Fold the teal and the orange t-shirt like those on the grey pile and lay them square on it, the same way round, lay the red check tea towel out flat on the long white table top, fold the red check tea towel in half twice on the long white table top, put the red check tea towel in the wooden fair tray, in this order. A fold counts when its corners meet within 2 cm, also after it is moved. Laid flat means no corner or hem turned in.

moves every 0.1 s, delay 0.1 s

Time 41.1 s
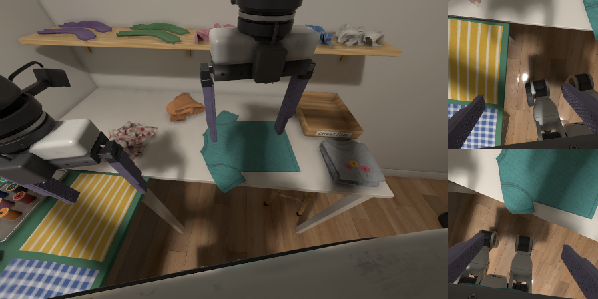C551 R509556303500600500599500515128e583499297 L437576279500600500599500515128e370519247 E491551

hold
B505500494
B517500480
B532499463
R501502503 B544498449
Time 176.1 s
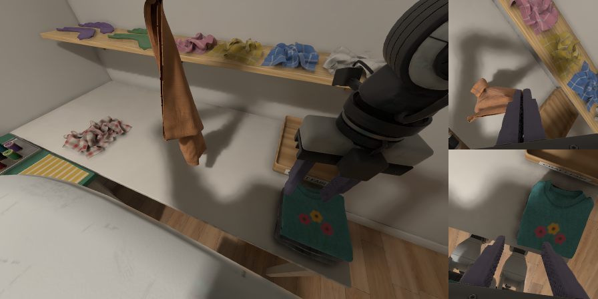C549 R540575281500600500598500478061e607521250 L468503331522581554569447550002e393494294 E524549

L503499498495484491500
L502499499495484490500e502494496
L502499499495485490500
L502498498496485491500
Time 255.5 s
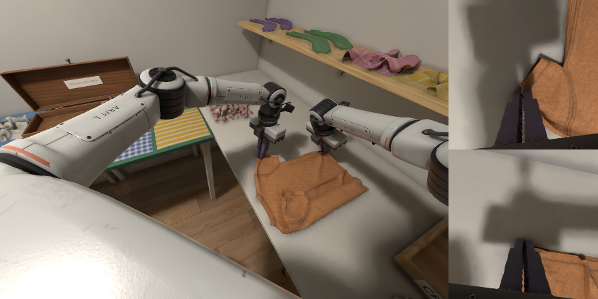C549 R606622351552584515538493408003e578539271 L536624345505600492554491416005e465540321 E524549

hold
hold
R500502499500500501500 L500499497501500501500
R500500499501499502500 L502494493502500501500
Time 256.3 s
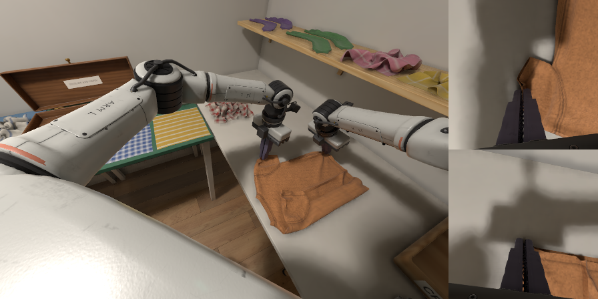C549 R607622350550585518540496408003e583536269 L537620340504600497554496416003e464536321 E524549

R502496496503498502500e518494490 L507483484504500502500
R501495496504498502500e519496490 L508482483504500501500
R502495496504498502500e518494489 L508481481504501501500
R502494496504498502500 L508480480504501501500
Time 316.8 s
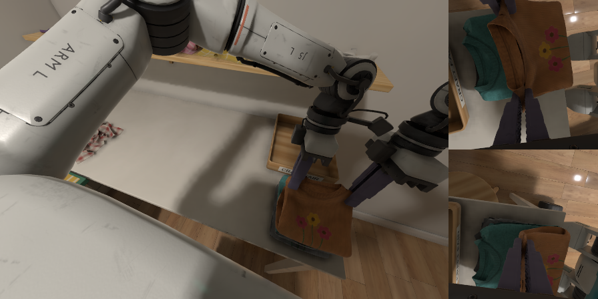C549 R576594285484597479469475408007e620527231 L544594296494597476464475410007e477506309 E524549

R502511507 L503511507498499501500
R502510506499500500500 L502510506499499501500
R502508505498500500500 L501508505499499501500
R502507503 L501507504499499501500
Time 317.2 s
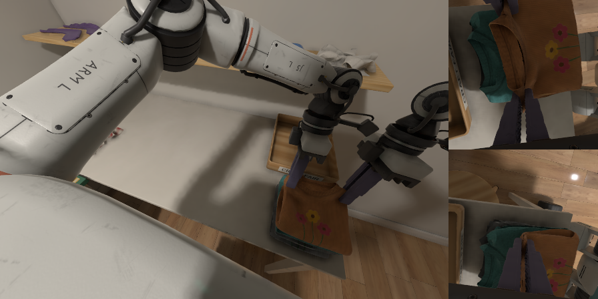C549 R577599288483596477470473409007e619529234 L545599299493596473466472410007e479511310 E524549

R501504502
hold
hold
hold
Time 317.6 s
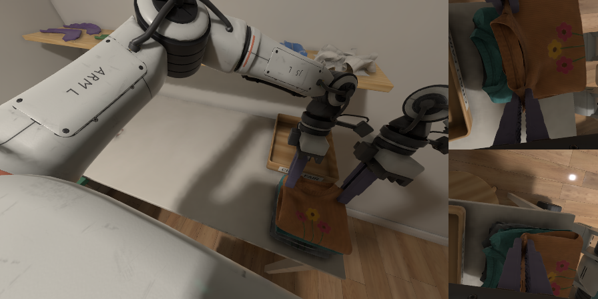C549 R578601289483595476470471409007e618530236 L545601300492596472467471410007e480513310 E524549

hold
R500500500499500501500
hold
hold
hold
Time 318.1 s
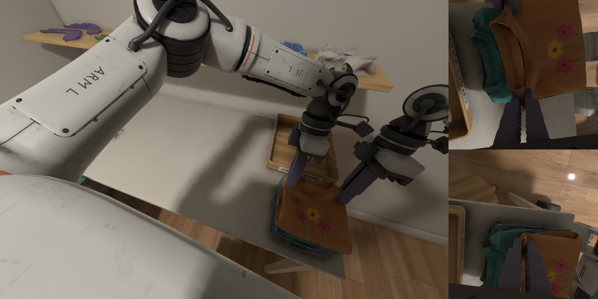C549 R578601289482595475470471409007e618531236 L545601300492596472467471410007e480513310 E524549

R501506502 L501506503499500501500
R501511505499499500500e496501507 L501512506498500501500
R502512507498499500500 L502512507
R502508507500500500511 L502509507500500500511
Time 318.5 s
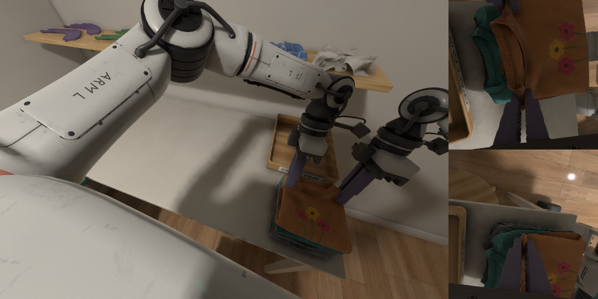C549 R578603290482595474470470409007e617531238 L546603302491595471467470411007e481515311 E524549

R502505505503501499500 L501505505503500499500
R502501505505501498521 L501501504505500498521
R502499505507501498500 L502499505507499497500
R502499505509501497519 L502499506508499497529
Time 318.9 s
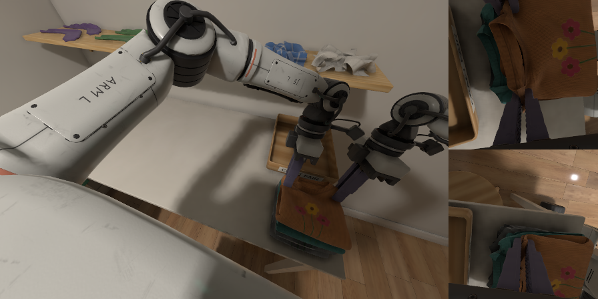C549 R579606293483596477470473409017e617532238 L546606304493596474467473410007e481516311 E524549

R502499505509500497500 L502499505509500497500
R502499506508500497500 L502498505509500497500
R502499507508501497500 L502499507508500497500
R502498507507501498500 L503499508506500498500
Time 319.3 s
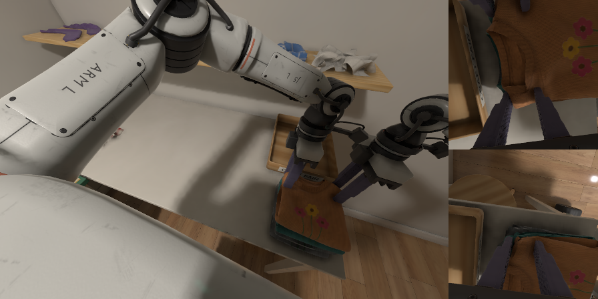C549 R580605295487599490468486406036e619531234 L547605306497599487466487407036e480510309 E524549

R503497508505500498500 L503497508505500498500
R504496510505501498503 L503496509505500498500
R503492510504501499500 L503492510505500499500
R503489508504500499500 L503489508504500499500
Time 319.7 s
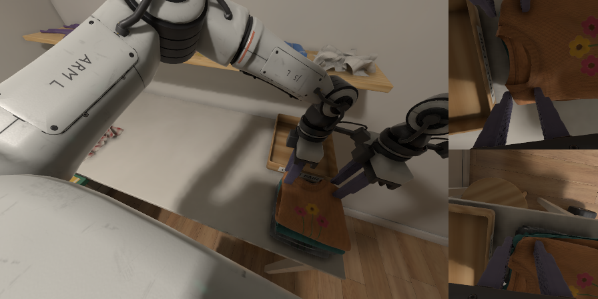C549 R581604299491600499467496406036e620530232 L549604310501600495466496406036e480507308 E524549

R503485506 L503485506
R502481504 L501481505
R502480500 L497480501500503500500
R503480494 L493480497500507500503
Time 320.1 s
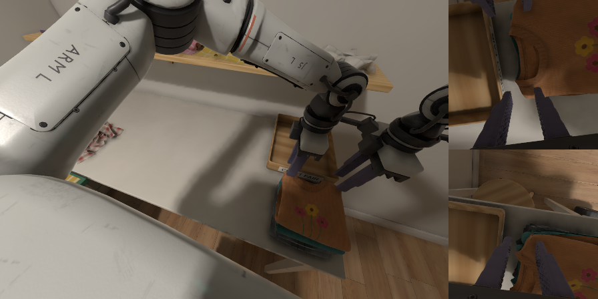C549 R582598301492600503467500406039e620528231 L550598313502600499466500406036e479503307 E524549

R505476489 L490476495500510500500
R505474488 L489474495500510500500
R504476490 L489475495500510500500
R504480492e501489492 L491480496500508500500
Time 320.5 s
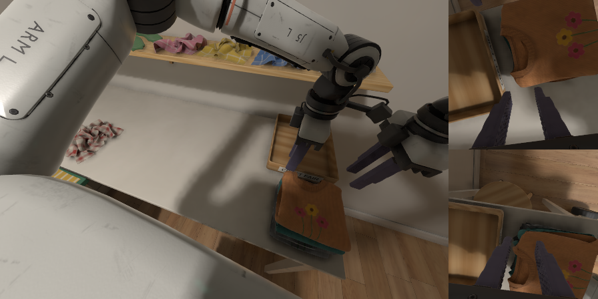C549 R584587298491600503467500406039e621524227 L546587311502600499454500411039e473497307 E524549

R503488495 L495489498500504501500
L498497499
hold
hold
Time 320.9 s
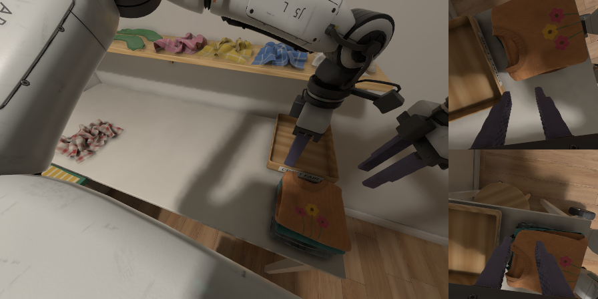C549 R585581295492600503467500406039e622521225 L543582310501600499448500415039e470494307 E524549

L500500500
hold
B500500502
B500500506
B500500512
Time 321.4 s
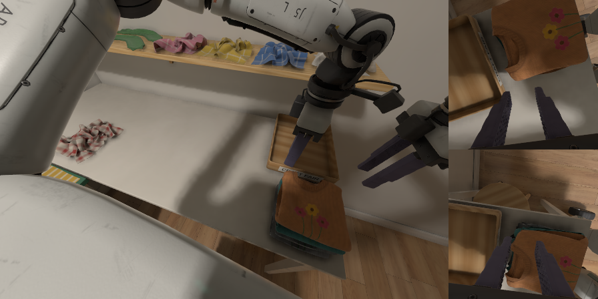C549 R585582295491600503467500406039e622521225 L543582310501600499448500415039e470494307 E524549

B500500519
B500500525
R499500500 B500500532
L499500500 B500500538
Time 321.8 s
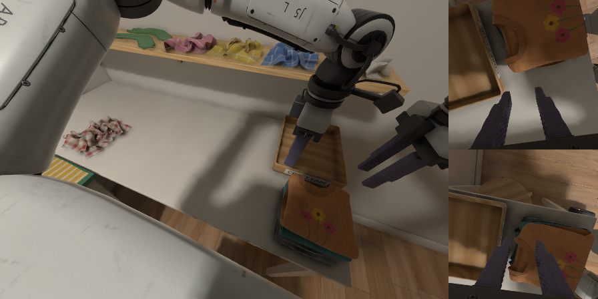C549 R585582295491600503467500406039e622521225 L543582310501600499448500415039e470494307 E524549

B500500543
R500500501 B500500548
B500500554
B500500559
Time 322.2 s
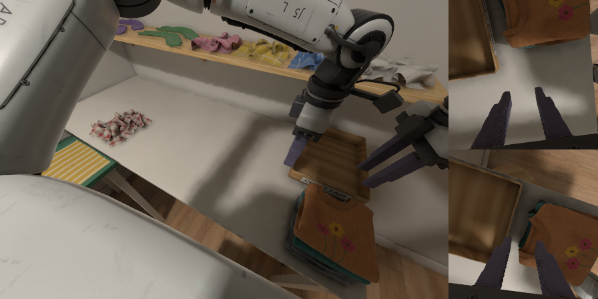C549 R585582295491600503467500406039e621521225 L543582310501600499448500415039e470494307 E524549

R499500500 B500500564
B500500568
L499500501 B500500571
B500500574
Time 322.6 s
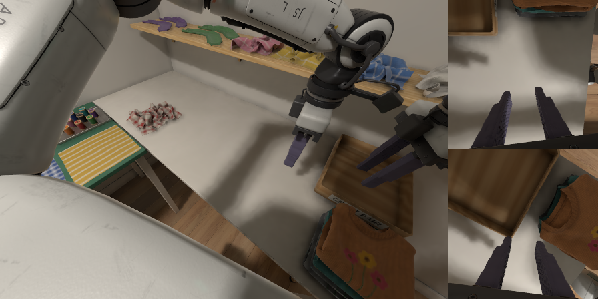C549 R585582296491600503467500406039e621521226 L543582310501600499448500415039e470494307 E524549

B500500577
B500500580
B500500582
B500500583
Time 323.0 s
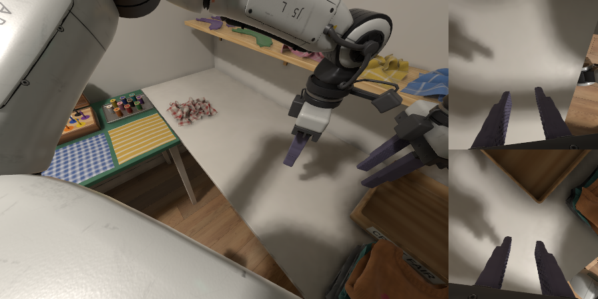C549 R585582296491600502467499406039e621521226 L543582310501600499448500415039e470494307 E524549

B500500584
B500500584
B500500584
B500500583
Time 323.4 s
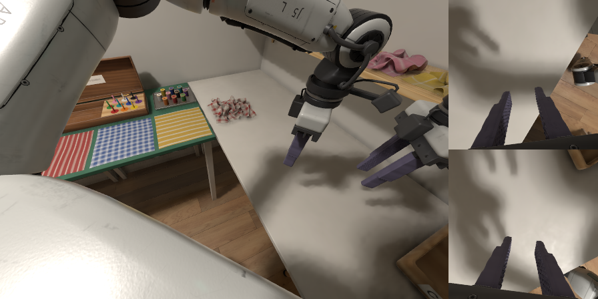C549 R585582296491600502467499406039e621521226 L543582310501600499448500415039e470494307 E524549

B500500582
B500500580
B500500578
B500500576
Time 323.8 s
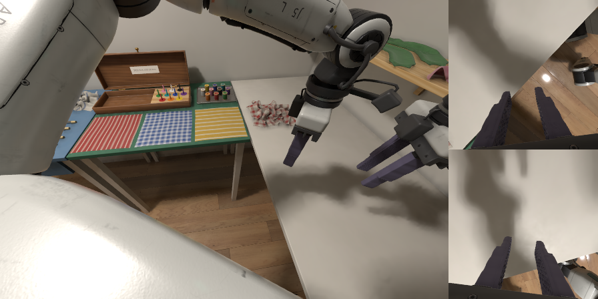C549 R585582296491600502467499406039e621521226 L543582310501600499448500415039e470494307 E524549

B500500573
B500500569
B500500565
B500500561
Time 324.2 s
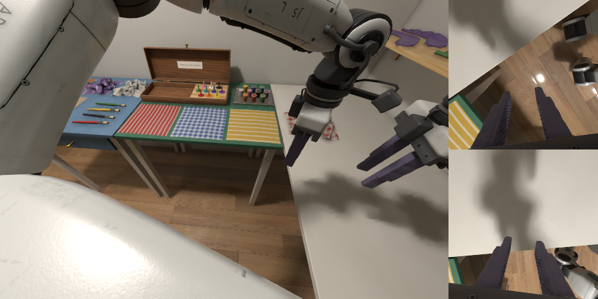C549 R585582296492600502467499406039e621521226 L543582310501600499448500415039e470494307 E524549

B500500556
B500500550
L501500499 B500500545
B500500540
